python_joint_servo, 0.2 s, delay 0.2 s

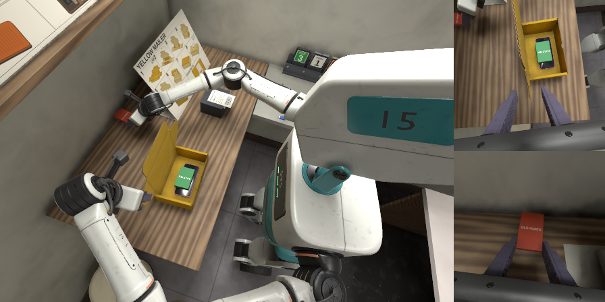R joints 90 29 -106 61 -116 53 62, 744 -283 35, 59 -17 -79, -27 -96 0, 53. L joints 101 24 -79 68 -73 97 -46, 538 86 223, -4 -29 -96, -100 8 1, 50. Torso joints 340. Base. Camera 309 239 874, 0 -47 -88, -98 -16 9
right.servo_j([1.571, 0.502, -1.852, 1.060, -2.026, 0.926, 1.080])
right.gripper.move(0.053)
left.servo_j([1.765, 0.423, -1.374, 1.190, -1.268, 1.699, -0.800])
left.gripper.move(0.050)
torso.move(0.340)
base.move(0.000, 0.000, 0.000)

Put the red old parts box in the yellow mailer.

right.servo_j([1.742, 0.448, -1.866, 1.036, -1.831, 1.240, 0.908])
right.gripper.move(0.048)
left.servo_j([1.766, 0.422, -1.374, 1.189, -1.268, 1.699, -0.800])
